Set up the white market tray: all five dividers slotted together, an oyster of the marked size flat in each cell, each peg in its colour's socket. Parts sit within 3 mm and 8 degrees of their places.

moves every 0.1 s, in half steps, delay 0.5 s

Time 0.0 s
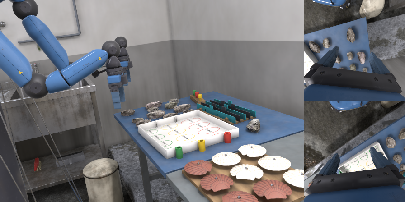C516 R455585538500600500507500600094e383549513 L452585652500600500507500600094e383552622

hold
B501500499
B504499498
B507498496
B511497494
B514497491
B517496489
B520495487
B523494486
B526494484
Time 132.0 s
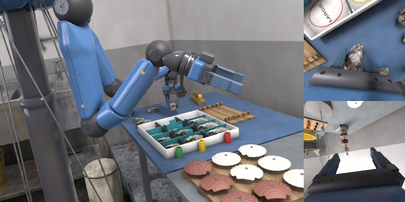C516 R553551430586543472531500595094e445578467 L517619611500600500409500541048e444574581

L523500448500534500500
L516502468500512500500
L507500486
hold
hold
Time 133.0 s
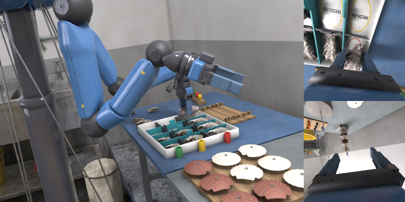C516 R553551430586542472531500595094e445578467 L529618585500600500463500593048e450572575

L498534500
L498540500
L500536500
L500528500
L500520498500502500510
L498510498500502500505
L500502500
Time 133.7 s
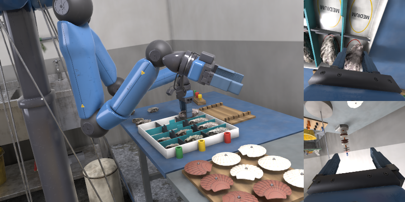C516 R553551430586543472531500595094e445578467 L528625585500600500462500593048e449573575

hold
hold
hold
hold
hold
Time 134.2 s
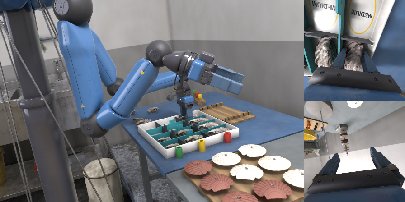C516 R553551430586542472531500595094e445578467 L528629585500600500463500593053e449573575

hold
L500478500
L498454502500498500500
L493430508500486500500
L485420518500472500500
L470444541500448500500
L454478563498426500510
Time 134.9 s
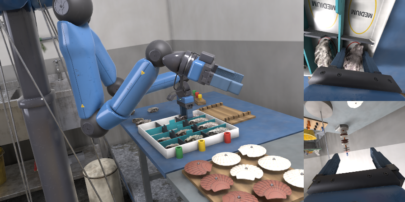C516 R553551430586543472531500595094e445578467 L528627585500600500463500593053e449573575

L449498568498416500500
L454506563500414500500
L457508558500416502500
L461506554500416502500
L460506552502416500500
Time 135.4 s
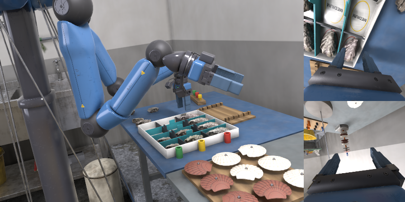C516 R553551430586543472531500595094e445578467 L522612594500600500431500572053e446574577

L462506551502416500500
L462506551500416500500
L462506551500416502500
L462506551500414502500
L462506551500414500500
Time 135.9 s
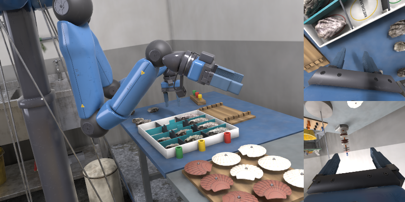C516 R553551430586543472531500595094e445578467 L511614610500600500400500499063e439575580

L461506554502416500500
L459506556502416500500
L457506558500416500500
L456506561500416500500
L456506561500424502500
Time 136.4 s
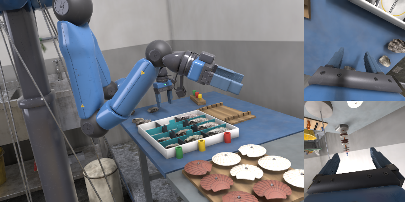C516 R553551430586543472531500595094e445578467 L501616623500600500427500432063e435576582

L459506558500434502500
L469506544502452500500
L477504527502472500500
L488502513500488502500
hold
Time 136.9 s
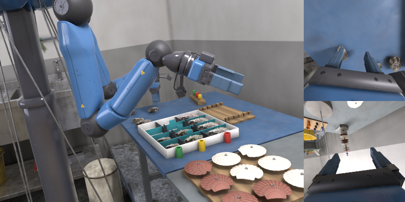C516 R553551430586542472531500595094e445578467 L490617640500600500498500400063e434576586

hold
hold
hold
L502516500
L502534500
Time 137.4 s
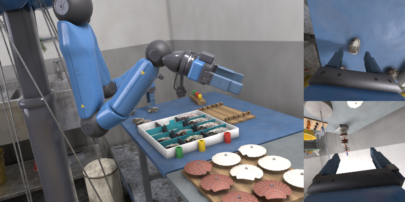C516 R553551430586542472531500595094e445578467 L483619648500600500530500405063e433575588

L502542500500502500500
L502540500500502498488
L500532500
L498524500
L500514500
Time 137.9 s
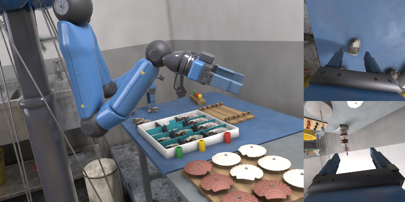C516 R553551430586542472531500595094e445578467 L484622648500600500530500405063e433575588

hold
hold
L500498500502500500486
hold
hold
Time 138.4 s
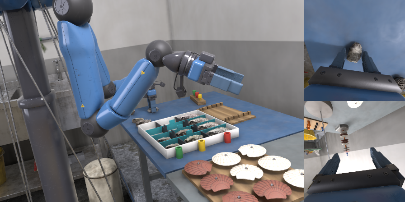C516 R553551430586542472531500595094e445578467 L484631648500600500529499404051e433575587

hold
L500500500500500500495
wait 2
L499480496500504500500
L501460487500514500500
L503460456500536500500
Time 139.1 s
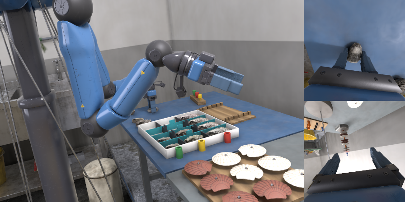C516 R553551430586542472531500595094e445578467 L484630648500600500529500404040e433576587

L506468423498558502500
L506478405498572502500
L507488400500578500500
L508494404498582500500
L507494410498584500500
L506496417498582500500
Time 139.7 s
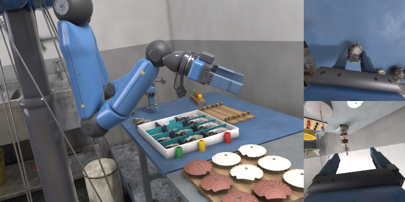C516 R553551430586542472531500595094e445578467 L485622636500600501496501400040e430577582

L507496419498582500500
L507496419498582500500
L505496421498582500500
L505496421498582500500
L507494421498582498500
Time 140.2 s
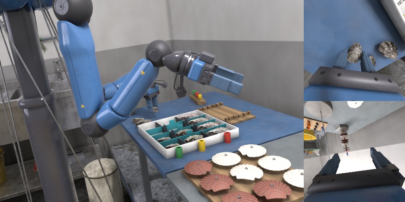C516 R553551430586542472531500595094e445578467 L486620613500600501432500427040e420578572

L507494419498582500500
L506494417500582500500
L506496415500582500500
L507496412498582500500
L510494406498582500500
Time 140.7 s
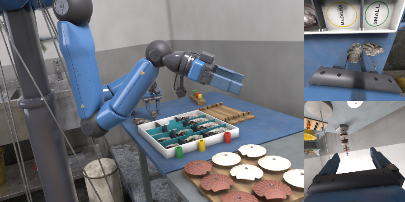C516 R553551430586543472531500595094e445578467 L488619591500600500400500497040e413578569

L511494399498580500500
L508496404498568500500
L506500417498552500500
L506506443498530500500
L505508468498512500500
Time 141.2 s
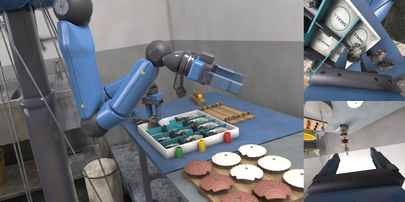C516 R553551430586542472531500595094e445578467 L490617564500600501434499575040e412577572

L503506485
hold
hold
hold
hold
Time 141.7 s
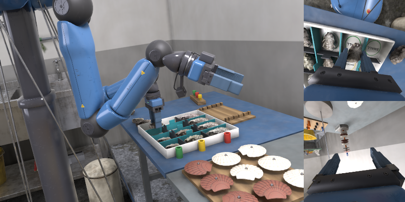C516 R553551430586543472531500595094e445578467 L491618548500600500463500593040e417578572

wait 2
L498516500
L496532501
L496538501
L498536500
L500530500
L500522500500500500510
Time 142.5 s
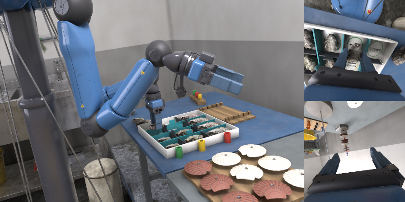C516 R553551430586543472531500595094e445578467 L491621547500600500462500593040e417578572

L500510500500500500505
hold
hold
hold
hold
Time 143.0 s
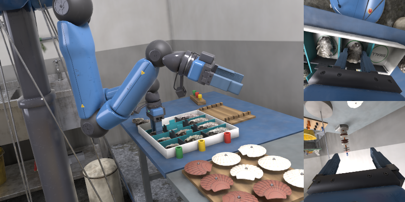C516 R553551430586543472531500595094e445578467 L490629547500600500462500593040e415578573

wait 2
L498478500
L497456505
L487446525
L472446549500500500518
L455468577500498500500
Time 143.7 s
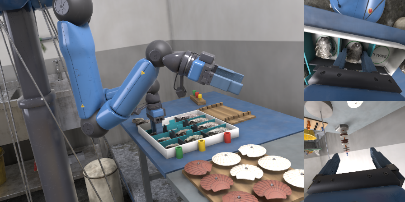C516 R553551430586543472531500595094e445578467 L491629547500600500462500593045e415578573

L446492598
L441502605502498500500
L441504605502498500500
L447504594
L455504577502498502500
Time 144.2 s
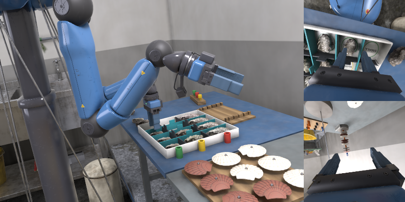C516 R553551430586543472531500595094e445578467 L485617558500600500462500592045e408577574

L469504556
L481502535
L492502518
hold
L500500500500500500500
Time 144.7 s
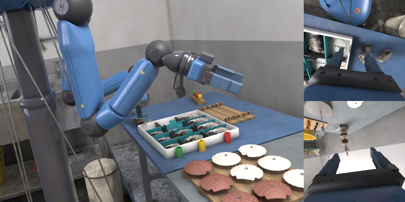C516 R553551430586542472531500595094e445578467 L470618584500600499460501592063e394574565

hold
hold
L500518500
L500536498
L500542498
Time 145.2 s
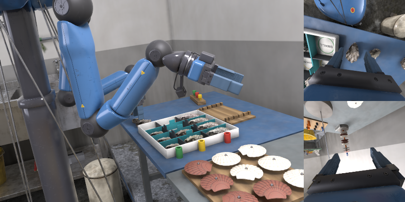C516 R553551430586543472531500595094e445578467 L468618589500600500460500592063e394574562

L502538500500500500488
L502532500
L500524500
L498514500
hold
hold
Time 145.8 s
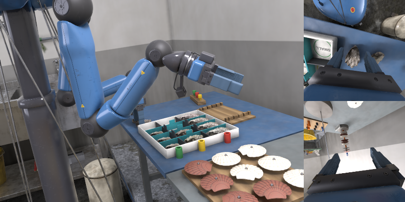C516 R553551430586543472531500595094e445578467 L468627589500600500460500592063e393573562

hold
hold
L500500500500500500482
hold
hold
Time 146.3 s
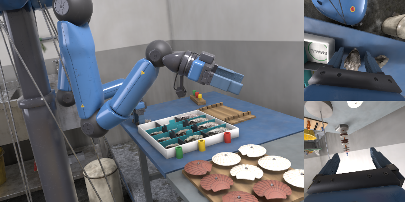C516 R553551430586542472531500595094e445578467 L468630589500600500460500592062e393573562

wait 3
L502482500
L505462495
L522448481
L542444466
L561458450
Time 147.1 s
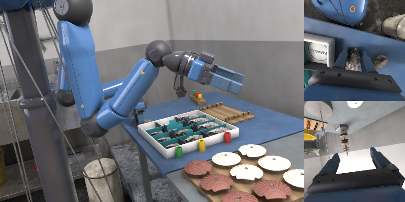C516 R553551430586543472531500595094e445578467 L468630589500600500460500592041e393573562

L576476436
L583486431
L585488430500502498500
L583490429
L579492432
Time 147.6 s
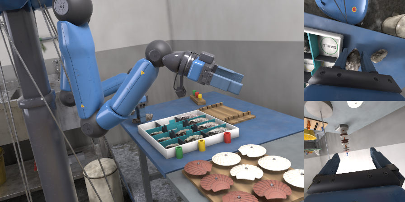C516 R553551430586542472531500595094e445578467 L476618581500600500460500592041e399575568

L569498442
L556506455
L535514472
L517516486
L505510497
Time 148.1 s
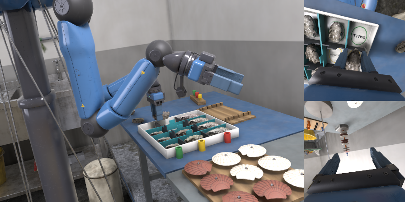C516 R553551430586543472531500595094e445578467 L499615562500600501461499592041e422578571

hold
L500500500
hold
hold
hold
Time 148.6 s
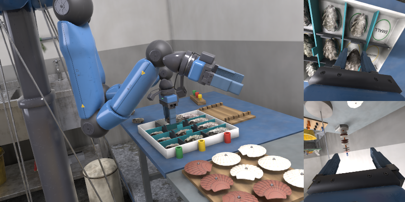C516 R553551430586543472531500595094e445578467 L507618554500600500461500592041e431577569

hold
L500516500
L500532500
L500538500
L500536500
L500530500
L500522500500500500510
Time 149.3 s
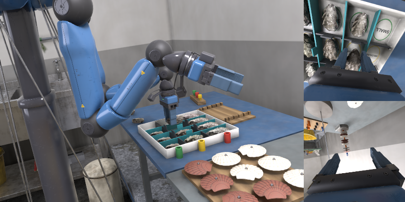C516 R553551430586543472531500595094e445578467 L508619554500600500461500592041e431577569

L500510500500500500505
hold
hold
hold
hold
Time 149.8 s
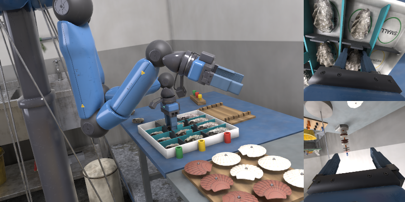C516 R553551430586543472531500595094e445578467 L508628554500600500461500592041e429577569

hold
hold
L498478500
L498452500
L497428505500502500500
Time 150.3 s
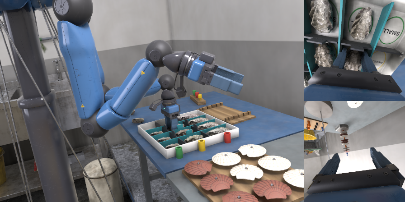C516 R553551430586543472531500595094e445578467 L508629554500600500461500592046e429577570

L487418517500504500516
L462448549500508500500
L436486582500514502500
L423502597500518502500
L421506597500520500500
L420510595500522500500
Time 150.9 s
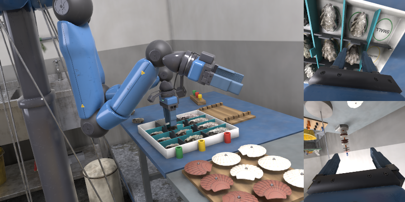C516 R553551430586543472531500595094e445578467 L506613557501600500463500593046e430577570

L422514595502522502500
L425516596502522502500
L424518594500520502500
L432518584502516500500
L442516572502512500500
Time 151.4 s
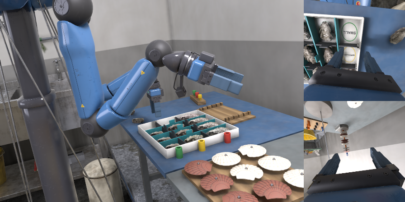C516 R553551430586542472531500595094e445578467 L485614584501600499481501598062e411577570

L458512552502508502500
L474508530502506502500
L489504515
hold
hold
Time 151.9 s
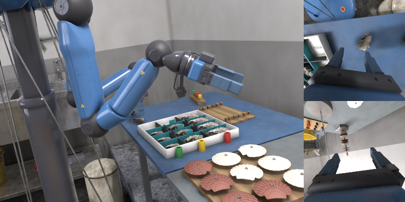C516 R553551430586542472531500595094e445578467 L468618606501600499495501600062e404576561

hold
hold
L498518500500502500500
L498536502500506500500
L498542502
L498538502500502500488
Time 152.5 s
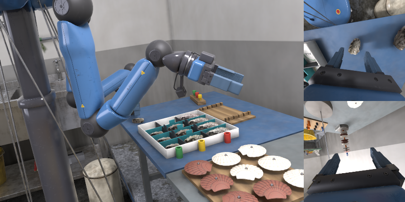C516 R553551430586542472531500595094e445578467 L465619609500600500497500600062e405576559

L500532500
L500524500
L500514500
hold
hold
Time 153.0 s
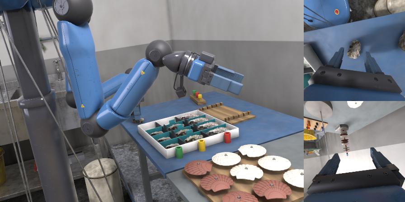C516 R553551430586543472531500595094e445578467 L465627609500600500500500600062e404575558

L500498500500500500482
hold
L500500500
hold
hold
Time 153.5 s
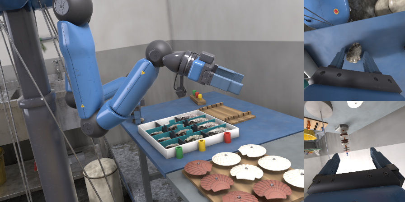C516 R553551430586542472531500595094e445578467 L465630609500600500500500600044e404575558

hold
L502480498
L504462489500498500500
L516460460500490500500
L530466430500482500500
L538472410498476500500
L542480401498472500500
L543484396498470500500
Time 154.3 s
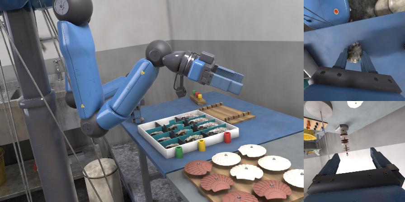C516 R553551430586543472531500595094e445578467 L466626608500600500500500600040e403575558

L543486398498470498500
L538488410498476498500
L533492425498484500500
L523500448498492500500
L514504470
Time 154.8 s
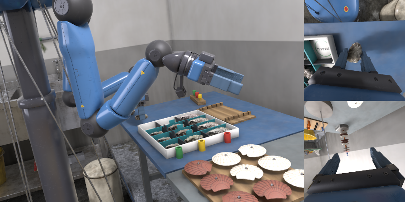C516 R553551430586542472531500595094e445578467 L474620587500600501480499598040e399575567

L505502487
hold
L500500500
hold
hold
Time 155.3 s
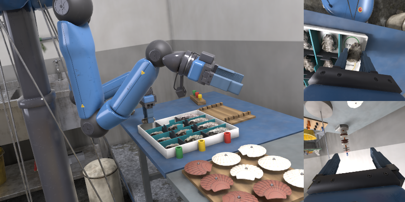C516 R553551430586543472531500595094e445578467 L483618567500600500465500593040e405577573

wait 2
L498516502500498500500
L498534502
L498538502
L500536500
L500528500
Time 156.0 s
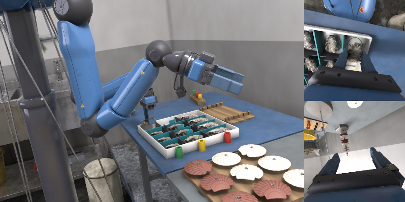C516 R553551430586543472531500595094e445578467 L483618566500600500464500593040e405577573

L500520500500500500510
L500510500500500500505
hold
hold
hold
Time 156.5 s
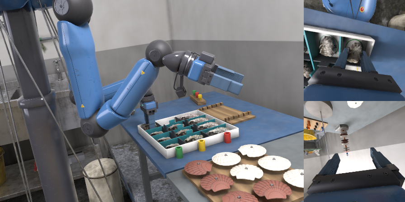C516 R553551430586543472531500595094e445578467 L483628567500600500464500593040e404576573

L498500500
hold
L500500500
hold
L500496500
L500476500
